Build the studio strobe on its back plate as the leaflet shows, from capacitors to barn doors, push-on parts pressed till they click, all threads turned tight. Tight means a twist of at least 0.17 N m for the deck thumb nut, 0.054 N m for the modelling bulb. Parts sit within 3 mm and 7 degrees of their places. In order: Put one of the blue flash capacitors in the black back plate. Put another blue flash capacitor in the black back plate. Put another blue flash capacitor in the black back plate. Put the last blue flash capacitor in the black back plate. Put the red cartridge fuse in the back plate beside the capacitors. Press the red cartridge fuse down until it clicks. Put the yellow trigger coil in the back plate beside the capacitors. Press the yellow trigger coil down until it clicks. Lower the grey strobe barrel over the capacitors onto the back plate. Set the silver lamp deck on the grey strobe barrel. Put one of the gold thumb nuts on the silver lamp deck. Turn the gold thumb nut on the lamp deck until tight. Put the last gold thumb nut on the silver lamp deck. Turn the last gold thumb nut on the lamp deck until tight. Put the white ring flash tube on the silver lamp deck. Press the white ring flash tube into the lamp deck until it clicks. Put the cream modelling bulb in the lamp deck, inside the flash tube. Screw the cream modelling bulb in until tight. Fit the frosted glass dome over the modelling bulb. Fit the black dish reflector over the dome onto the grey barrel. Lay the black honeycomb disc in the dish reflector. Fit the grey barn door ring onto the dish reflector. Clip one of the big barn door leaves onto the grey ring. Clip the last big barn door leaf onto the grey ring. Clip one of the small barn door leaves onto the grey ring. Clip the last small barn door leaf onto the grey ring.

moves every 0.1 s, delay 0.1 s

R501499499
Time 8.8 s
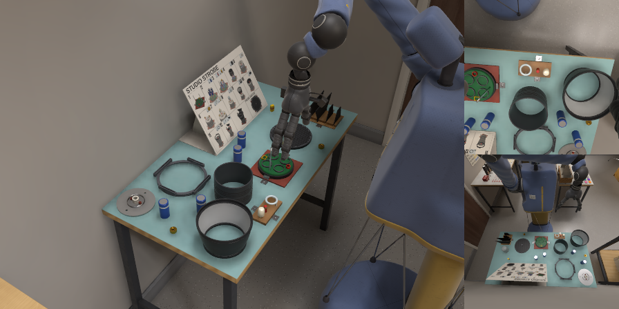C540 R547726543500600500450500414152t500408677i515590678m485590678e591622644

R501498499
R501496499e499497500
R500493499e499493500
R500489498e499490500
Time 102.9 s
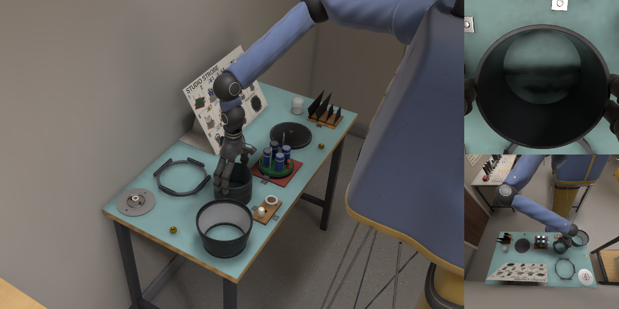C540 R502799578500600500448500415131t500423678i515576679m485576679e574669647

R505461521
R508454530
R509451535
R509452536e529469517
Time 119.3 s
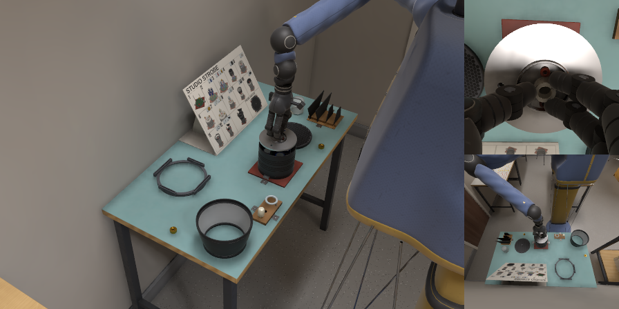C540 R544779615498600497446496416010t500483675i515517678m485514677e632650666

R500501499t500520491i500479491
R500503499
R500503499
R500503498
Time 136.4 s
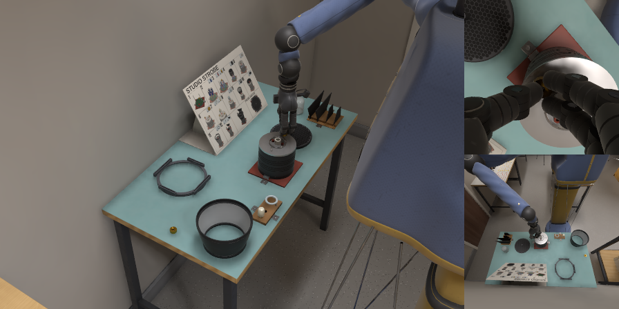C540 R550782625500600500511500401000t500490676i515511678m485511679e638649667

R499503499500547500500e504505500
R499503499500547500500
R499502499500546500500
R500502499500546500500
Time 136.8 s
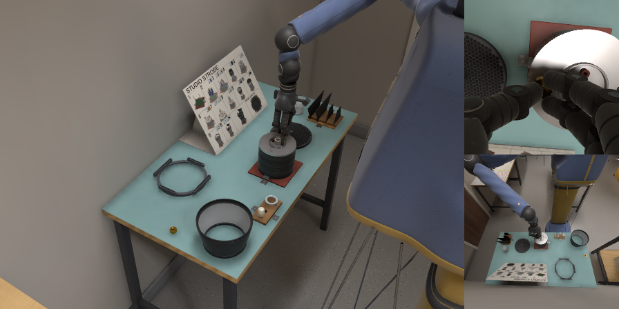C540 R550782625501600500443500418000t500490676i515510678m485511679e639651667

R500502499500547500500e504505499
R500502499500547501500
R499502499500546501500
R500502499500547500500e502505499
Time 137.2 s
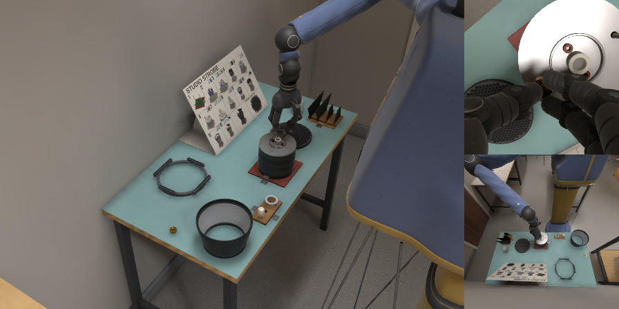C540 R550783625500600500403500474000t500489676i515510678m485511679e640653666

R500503499500547500500
R500503499500546500500
R500502499500546501500e506504499
R500502499501547501500
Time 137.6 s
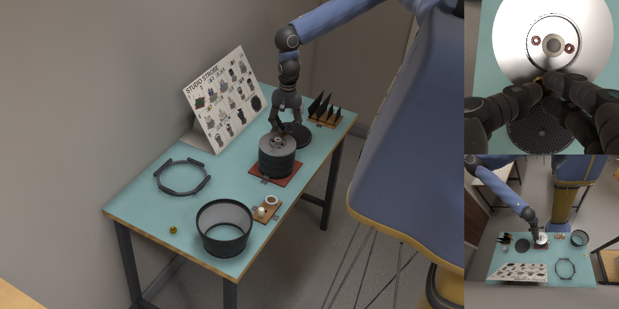C540 R550783625500600499410501543000t500489676i515510678m485511679e641655666

R500502499501547500500
R500502499500541500500
R500502499500523501500
R500502499500507501500
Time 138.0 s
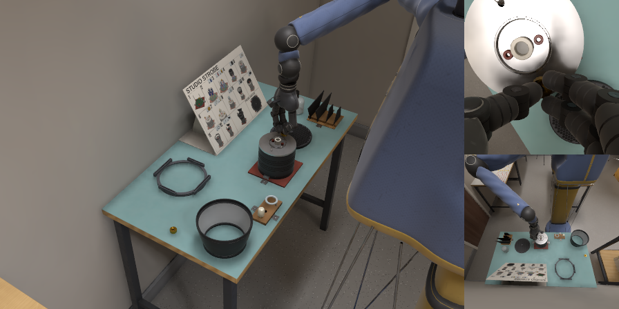C540 R550783625500600499453501588000t500489676i515510678m485511679e642657666

hold
hold
R500499499t500510496i500493497m500490496
R500497499501497500500t500505498i500497498m500495497
R500496499501480500500t500497499i500503499m500502498e500495501
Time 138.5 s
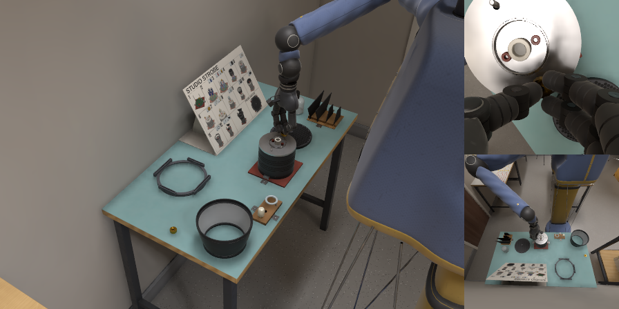C540 R550783625500600499455501589000t500489676i515510678m485511679e642657666

R500496498500463501500t500493500i500506500m500506499e500492501
R500497498500455501500t500493501i500507501m500507500
R501498499500453500500i500505501
R501499499500454500500m500502501
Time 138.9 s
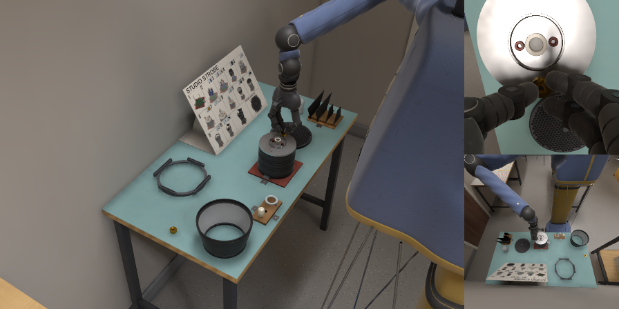C540 R550782625500600499419500558008t500484676i515514678m485515678e642655666

R500499499500454500500e499495501
R500499499500453500500
R500498499500453500500
R500499498500454500500e499496501
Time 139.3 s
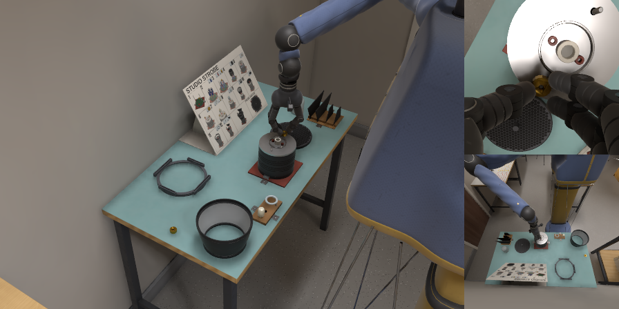C540 R550782625500600499401500490012t500482677i515517678m485517679e641653666

R500499499500454500500
R500498499501454500500
R501498498500454500500e499497500
R500499498500453500500
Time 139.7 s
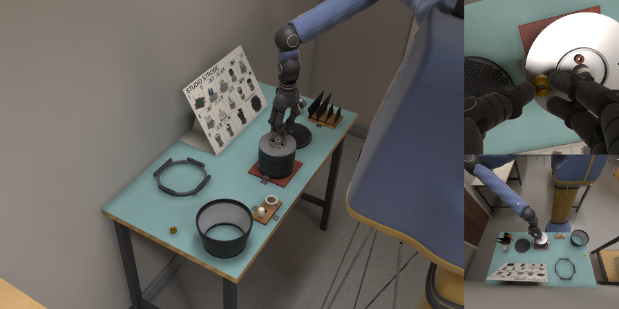C540 R550782625500600500432500427012t500482677i515517678m485517679e640652666

R500499499500454500500e499495501
R500499499500454500500
R500498499500454500500
R501499498500453500500e498497500
